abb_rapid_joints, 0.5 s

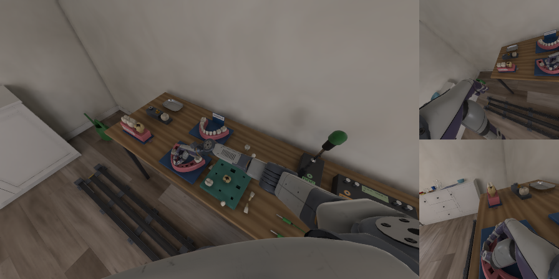R joints 40 12 -60 54 101 -34 -10, 576 80 67, -32 70 -64, 91 41 0, 4, tips 16 33 124, 16 58 126, 6 45 63, -10 43 56, -22 42 51. L joints -26 76 69 123 87 -97 20, 372 457 498, 0 0 -100, -100 0 0, 96, tips 15 12 123, 21 -106 124, 4 -106 125, -13 -107 122, -28 -104 102. Torso joints 797. Base. Head -11 50. Camera 126 -15 744, 64 -12 -76, -19 -98 0
T_ROB_R: MoveAbsJ [40.2,11.6,-60.0,54.0,100.6,-33.6,-9.5], vmax, fine, tool0;
T_ROB_R: g_MoveTo 3.7;
T_ROB_R: Set_thumb [16.1,32.6,124.4];
T_ROB_R: Set_index [16.3,57.7,125.7];
T_ROB_R: Set_middle [6.4,44.8,62.8];
T_ROB_R: Set_ring [-10.1,43.4,55.7];
T_ROB_R: Set_little [-22.0,41.9,51.1];
T_ROB_L: MoveAbsJ [-26.4,76.0,69.1,122.6,87.5,-97.5,19.5], vmax, fine, tool0;
T_ROB_L: g_MoveTo 96.0;
T_ROB_L: Set_thumb [15.0,12.0,123.1];
T_ROB_L: Set_index [21.1,-105.7,124.2];
T_ROB_L: Set_middle [4.0,-106.2,125.3];
T_ROB_L: Set_ring [-12.6,-106.9,121.5];
T_ROB_L: Set_little [-28.2,-104.4,102.2];
Set_torso [796.6];
Set_base [0.0,0.0,0.0];
Set_head [-11.1,49.6];

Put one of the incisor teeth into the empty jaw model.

T_ROB_R: MoveAbsJ [40.2,11.7,-60.1,54.1,100.5,-33.6,-9.4], vmax, fine, tool0;
T_ROB_R: g_MoveTo 7.1;
T_ROB_R: Set_thumb [16.2,29.2,124.5];
T_ROB_R: Set_index [16.2,61.4,126.0];
T_ROB_R: Set_middle [6.3,44.8,62.7];
T_ROB_R: Set_ring [-10.2,43.7,55.4];
T_ROB_R: Set_little [-21.6,41.9,51.3];
Set_base [-0.1,0.0,0.0];
Set_head [-11.0,49.6];
